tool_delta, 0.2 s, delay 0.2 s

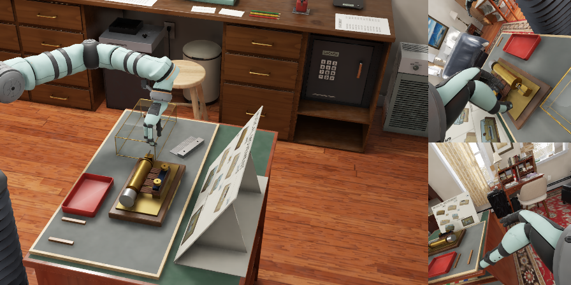R -531 881 825, 50 41 76, 81 11 -58, 81, tips 13 -10 103, 18 89 104, 3 90 105. L -144 949 1338, 13 99 3, 37 -8 93, 32, tips 13 -17 104, 18 -62 105, 3 -62 105. Base. Camera 1894, 2 58 81, 100 -4 0

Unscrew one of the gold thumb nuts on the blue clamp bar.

R500500500500500500500 L449447511509511520501t500500500i500500500m500500500 B500500500
